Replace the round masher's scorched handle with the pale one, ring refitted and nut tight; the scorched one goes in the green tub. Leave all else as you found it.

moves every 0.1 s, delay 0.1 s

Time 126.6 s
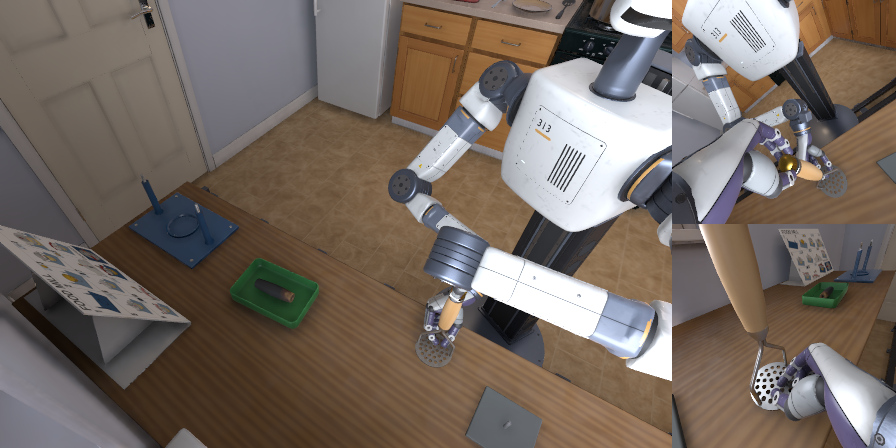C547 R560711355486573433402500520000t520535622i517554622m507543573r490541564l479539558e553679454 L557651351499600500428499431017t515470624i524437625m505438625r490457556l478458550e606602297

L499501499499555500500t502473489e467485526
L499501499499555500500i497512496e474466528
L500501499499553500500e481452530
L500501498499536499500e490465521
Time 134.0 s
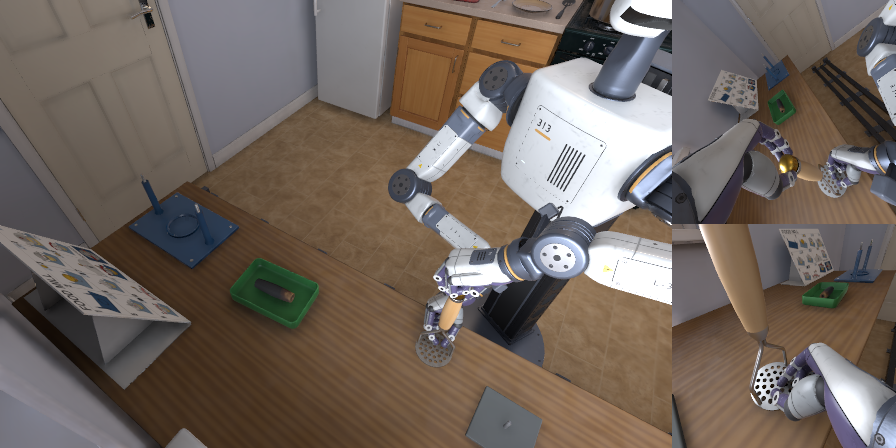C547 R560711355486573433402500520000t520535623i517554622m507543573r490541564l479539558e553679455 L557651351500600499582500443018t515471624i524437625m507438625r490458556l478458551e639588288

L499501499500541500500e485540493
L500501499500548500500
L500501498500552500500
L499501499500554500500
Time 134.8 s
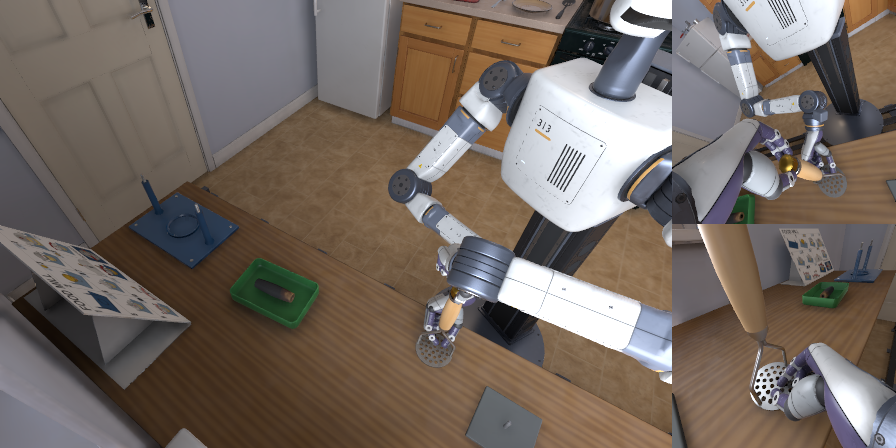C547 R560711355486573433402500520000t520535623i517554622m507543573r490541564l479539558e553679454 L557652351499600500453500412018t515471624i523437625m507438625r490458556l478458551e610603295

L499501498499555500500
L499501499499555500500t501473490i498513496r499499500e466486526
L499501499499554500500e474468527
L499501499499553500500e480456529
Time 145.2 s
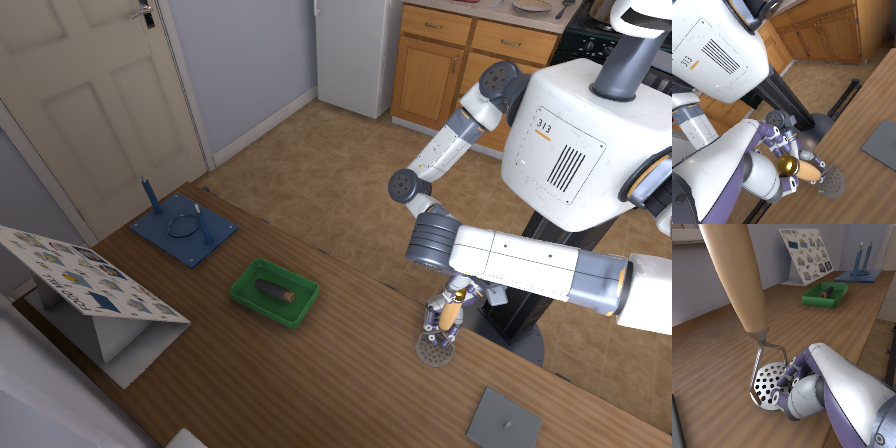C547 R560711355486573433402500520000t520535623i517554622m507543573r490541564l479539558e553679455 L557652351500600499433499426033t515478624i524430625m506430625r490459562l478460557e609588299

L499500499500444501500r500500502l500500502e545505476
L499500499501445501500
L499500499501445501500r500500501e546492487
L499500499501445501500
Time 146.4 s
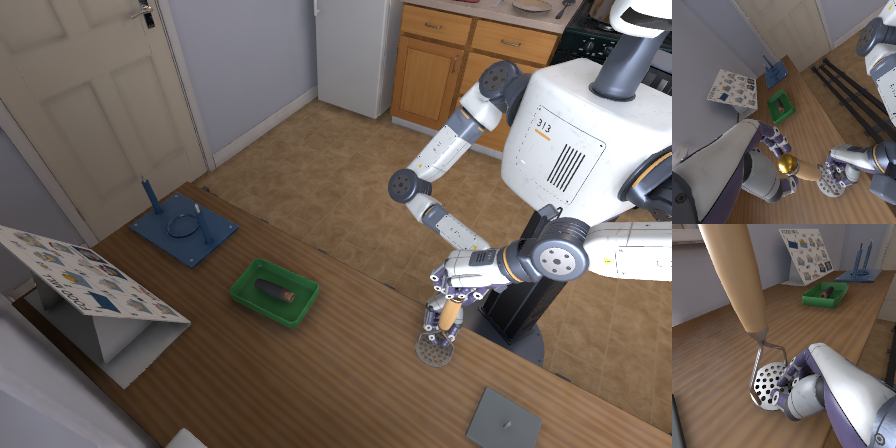C547 R560711355486573433402500520000t520535623i517554622m507543573r490541564l479539558e553679455 L557652351501600500592499462033t515478624i524430625m506430625r490460566l478461559e637561301

L498500499500468500500e493515490
L498500499500465500500e487522488
L497500498500460500500e476523492
L498501499500452500500e462515503
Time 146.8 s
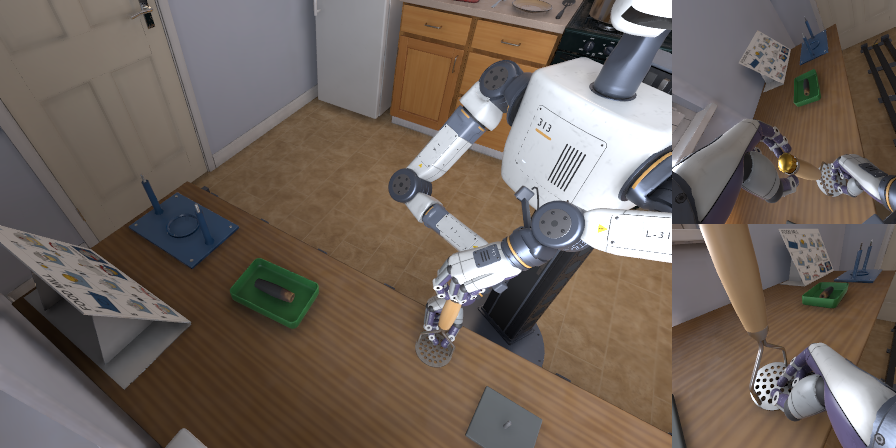C547 R560711355486573433402500520000t520535623i517554622m507543573r490541564l479539558e553679455 L557652351501600500600499509033t515478624i524430625m506430625r490460566l478461559e631569298

L498501500500447500500
L498501500500445500500
L498501500500444499500e451486537
L499502499500444499500
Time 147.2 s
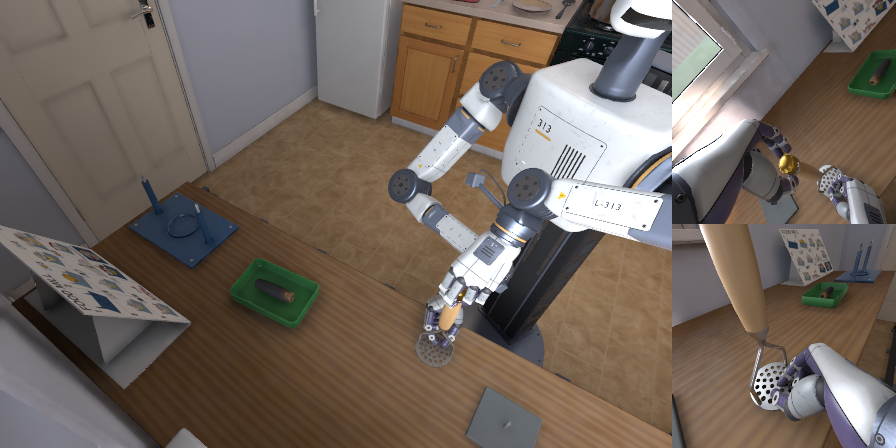C547 R560711355486573433402500520000t520535623i517554622m507543573r490541564l479539558e553679454 L557652351499600501564500577033t515478624i524430625m506430625r490460566l478461559e611567308

L500502499500444499500e462495533
L500502499500444499500e469495532
L499501500500450498500
L499501500500464498500
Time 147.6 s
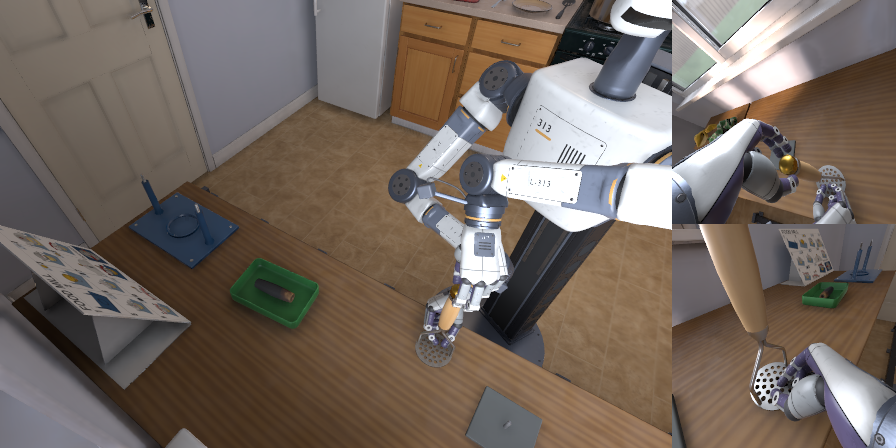C547 R560711355486573433402500520000t520535623i517554622m507543573r490541564l479539558e553679454 L557652351499600500489500599033t515478624i524430625m506430625r490460566l478461559e599566321

L499501499501479499500
hold
L499501499500498500500
hold
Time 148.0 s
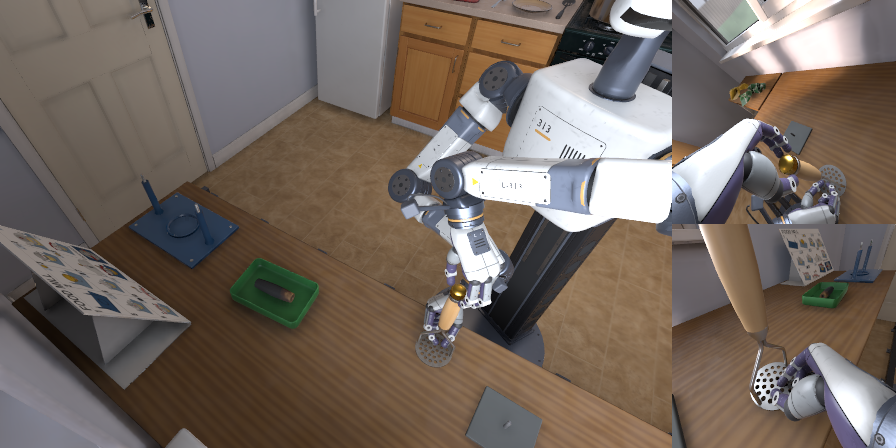C547 R560711355486573433402500520000t520535623i517554622m507543573r490541564l479539558e553679455 L557652351500600500463499593033t515478624i524430625m506430625r490460566l478461559e597567322

hold
Lt500495500i500504500m500505500
hold
Lt500495500i500504500m500505500
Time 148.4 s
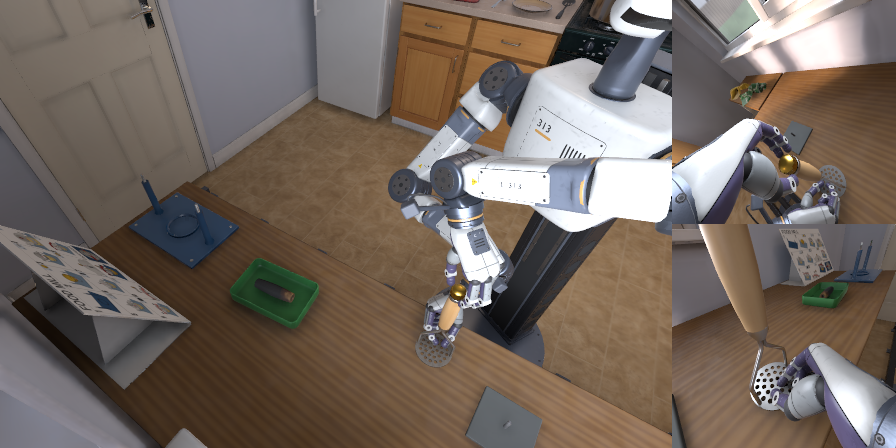C547 R560711355486573433402500520000t520535623i517554622m507543573r490541564l479539558e553679455 L557652351499600500462500593028t515475624i524432625m506432625r490460566l478461559e596567322

Lt500496500i500504500m500505500
L499501499t500501500i500504500m500505500
Lt500501500i500505500m500505500
Lt501495499i499501500m500502499
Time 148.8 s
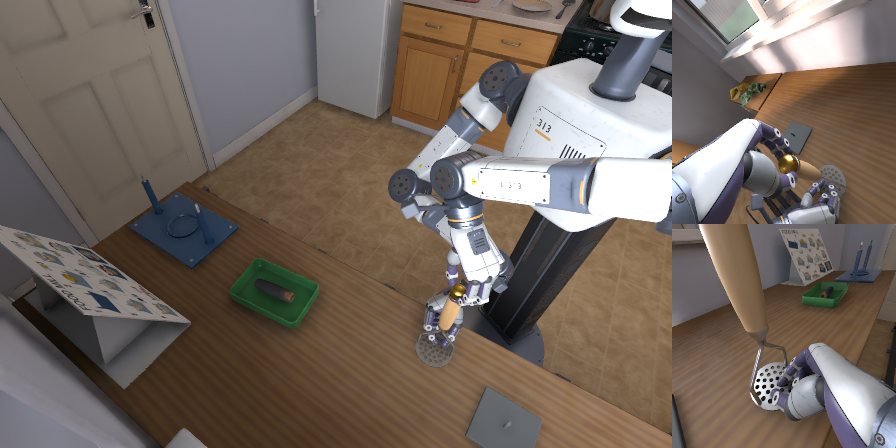C547 R560711355486573433402500520000t520535623i517554622m507543573r490541564l479539558e553679455 L557652351499600500462500593022t515474625i524436625m506437626r490460566l478461559e597567322

Lt502483496i499505498m500506497r500500498l501500498
Lt503473491i498510496m500510494r500500497
Lt503471489i498513495m500513494r500500497l501500497
L499501499500511500500r500500497
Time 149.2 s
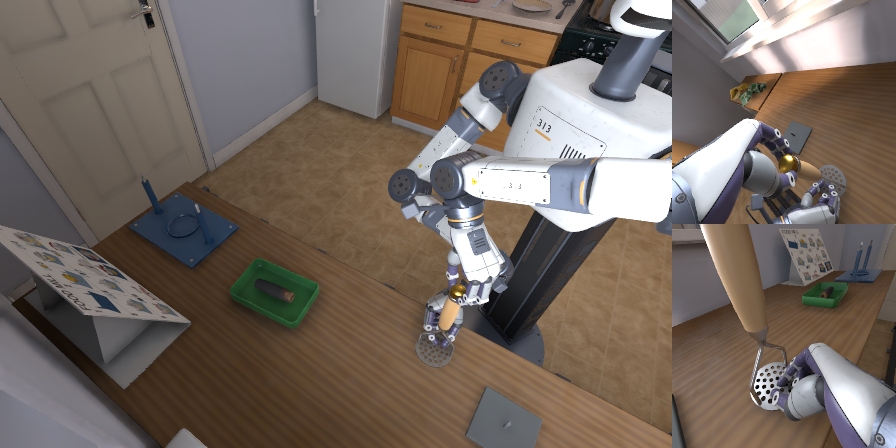C547 R560711355486573433402500520000t520535623i517554622m507543573r490541564l479539558e553679455 L557652351499600500462500593018t515471624i524437625m506438625r490460564l479461558e596567322

L499501498500532500500m499514494r500500497l500500498e512493493
L499501498501549500500i498513496r500500497l500500498
L499501498500555500500t502475491i498512496m499513494r500500497l500500498
L499501498500556500500t501474491m500512495r500499497l500499498e534499472
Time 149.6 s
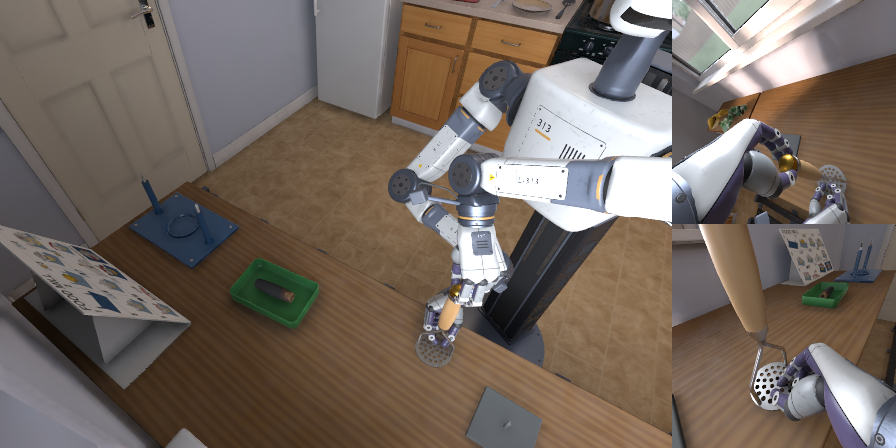C547 R560711355486573433402500520000t520535623i517554622m507543573r490541564l479539558e553679455 L557652351500600501513499599017t517470624i524437625m505439625r490460561l479460555e604565316

L498501499500556500500t500473490i498513496r500499497l500499498
L499501499500555500500l500499498e545511464
L499501499501555500500t499475491i498512496m500511495r500499498l500499498
L499501499501553500500t499476491e550521467
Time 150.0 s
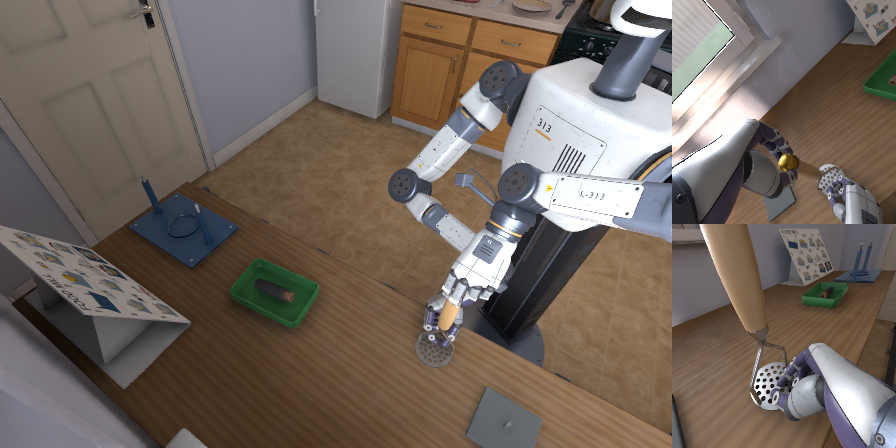C547 R560711355486573433402500520000t520535623i517554622m507543573r490541564l479539558e553679455 L557652351501600500582499557017t517470624i524437625m506439625r490459557l478459552e622569301

L499501499500549500500t500473489i498514495m500512494r499499499l500499499
L499501499500544500500t500473490m500512495r499498499
L499501499501539500500e526511489
L500501499501535500500t499473490
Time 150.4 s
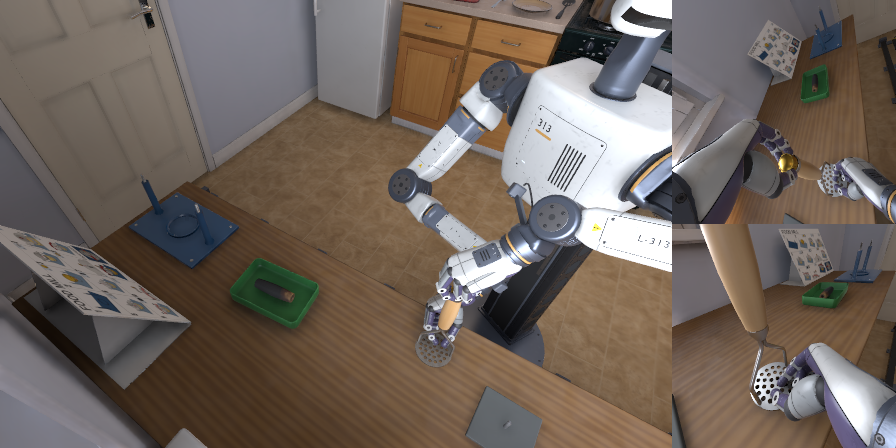C547 R560711355486573433402500520000t520535623i517554622m507543573r490541564l479539558e553679455 L557652351501600499600499490017t516470624i525437625m506439625r490457556l478458551e637576293

L499501499500533500500e509516492
L498501499501534500500e505531487
L499501499501535500500e500540486
L499501499500536500500e494542488
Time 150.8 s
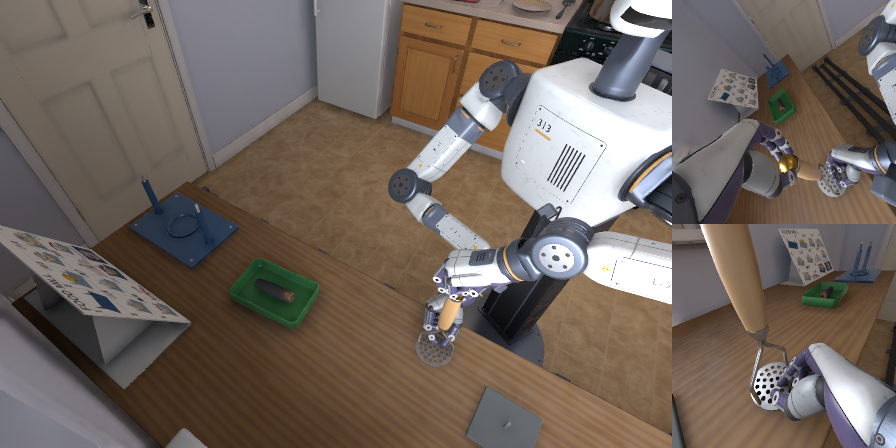C547 R560711355486573433402500520000t520535623i517554622m507543573r490541564l479539558e553679455 L557652351500600500583500444017t516470624i525437625m506438625r490457556l478458551e639587288

L499501499500538500500e487540492
L499501499500545499500e476536497
L500502499500552499500
L499502499500555500500
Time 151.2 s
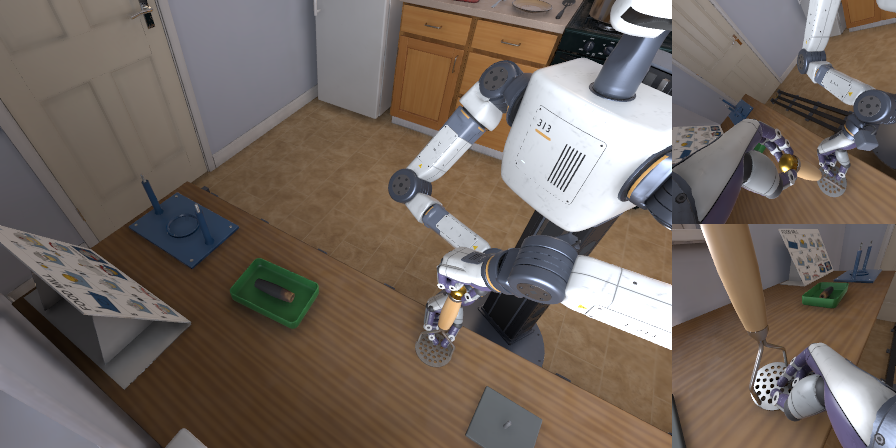C547 R560711355486573433402500520000t520535623i517554622m507543573r490541564l479539558e553679455 L557652351500600499535499406017t516470624i525437625m506438625r490457556l478458551e630602287

L499502499500556500500e455507514
L500502499500556499500
L500502499499555499500e454497522
L499502498499555500500e458491524
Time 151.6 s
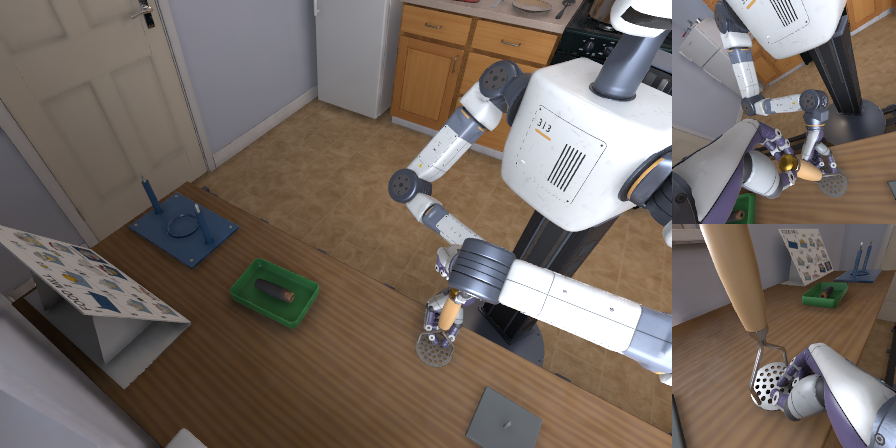C547 R560711355486573433402500520000t520535623i517554622m507543573r490541564l479539558e553679454 L557652351499600500455500411017t516470624i525438625m506439625r490457556l478458551e611604294

L499501498499554500500
L500501498499547499500e471493521
L499501498499539499500e479482519
L499501498499533500500e484475518
